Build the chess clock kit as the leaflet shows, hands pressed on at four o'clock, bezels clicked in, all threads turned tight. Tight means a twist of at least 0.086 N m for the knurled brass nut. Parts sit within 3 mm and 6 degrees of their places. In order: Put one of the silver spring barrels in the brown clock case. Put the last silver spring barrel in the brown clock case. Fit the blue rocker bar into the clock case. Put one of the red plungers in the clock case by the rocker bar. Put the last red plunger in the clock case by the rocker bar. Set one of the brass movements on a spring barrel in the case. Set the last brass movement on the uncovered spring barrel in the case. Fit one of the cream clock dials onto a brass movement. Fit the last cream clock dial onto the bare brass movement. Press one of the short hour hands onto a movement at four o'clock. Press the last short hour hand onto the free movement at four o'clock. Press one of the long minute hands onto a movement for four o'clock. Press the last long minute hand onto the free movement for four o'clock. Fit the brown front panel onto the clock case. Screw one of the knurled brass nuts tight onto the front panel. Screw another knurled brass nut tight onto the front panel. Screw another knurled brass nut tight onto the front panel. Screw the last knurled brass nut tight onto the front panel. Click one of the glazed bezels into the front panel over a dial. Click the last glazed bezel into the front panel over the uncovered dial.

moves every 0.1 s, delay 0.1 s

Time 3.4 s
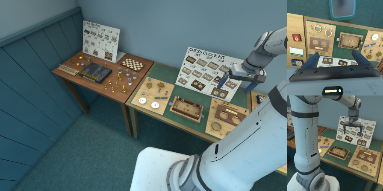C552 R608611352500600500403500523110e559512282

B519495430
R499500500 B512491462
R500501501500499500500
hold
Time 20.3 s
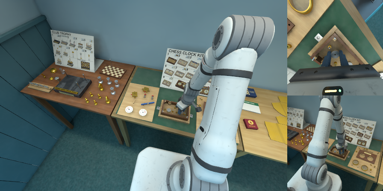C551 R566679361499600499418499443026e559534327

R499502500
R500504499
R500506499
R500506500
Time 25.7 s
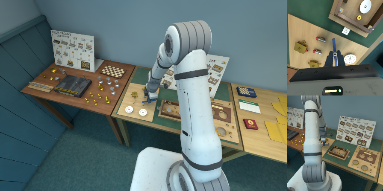C551 R516669381489599501520503402013e532536329

R543484492498514497500
R548494491498516496500
R550498491498517496500
R549500491499517496500
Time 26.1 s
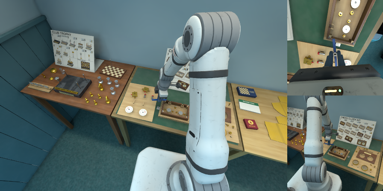C551 R537667377494600500495499400013e541531325

R549501491499517496500
R548506491499517496500
R544511492500515496500
R530517495500510497500
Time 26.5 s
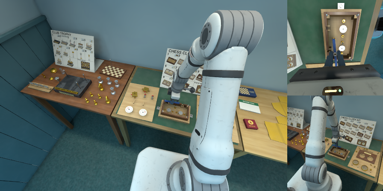C551 R554669373499600500474499403013e551531325

R516519497
R506513499
R502504499500500500500
hold
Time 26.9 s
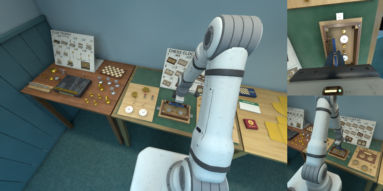C551 R559675372500600499471499404013e553534328

hold
R499503501
R499506501
R499509500501500500500
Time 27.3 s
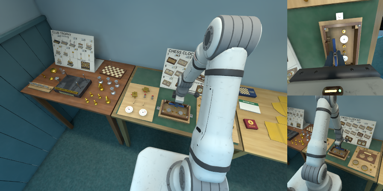C551 R559676372500600500471499404013e554535329

R499510500
R500510500
R500509500
R500506500
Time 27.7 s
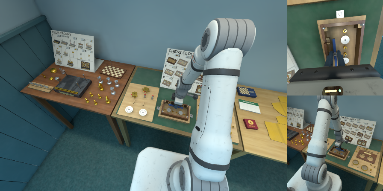C551 R558680372500600500471500404013e554537332

hold
hold
R500500500500500500510
R500500500500500500505
hold
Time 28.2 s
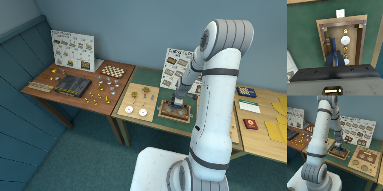C551 R558681372500600500471500404016e554538332

hold
R500498500
R500489500
R498479501
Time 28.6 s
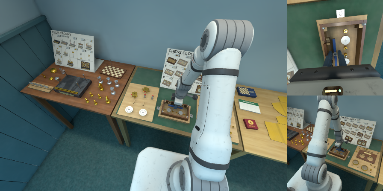C551 R558679372500600500471500404018e554537331

R488472506500505500500
R476471513500513500500
R465480520500524500500
R460491524499534500500
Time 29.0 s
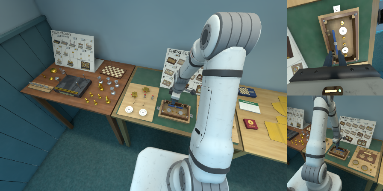C551 R549668378500600500453500412018e548532326

R457497526499538500500
R457499526500539501500
R457500524501539501500
R457500524500539501500
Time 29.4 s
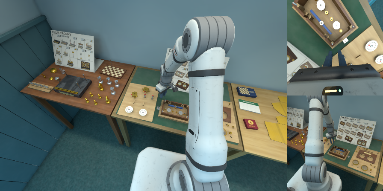C551 R528667390500600500409500458018e538536331

R456501525500539501500
R457502525500539500500
R461508523500538500500
R466515520500533501500
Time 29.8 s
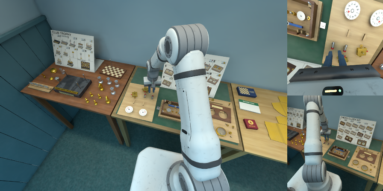C551 R511670401500600499401500513018e528544336

R478522514500520501500
R488522507
R496514502
hold
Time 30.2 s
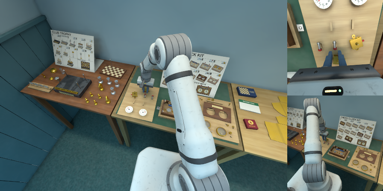C551 R506677404499600499403499524018e524551341

hold
R501500500500501500500
hold
R500500500
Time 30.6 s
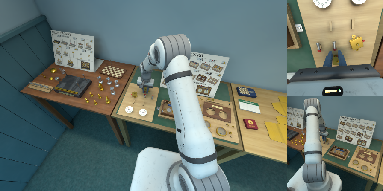C551 R506677404499600499403499525018e524552341

R500499500500499500506
hold
hold
R500500499
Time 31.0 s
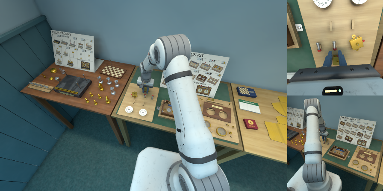C551 R506677404499600499403499524024e524552341

R500501499
R500507500
R500513500
R500514500
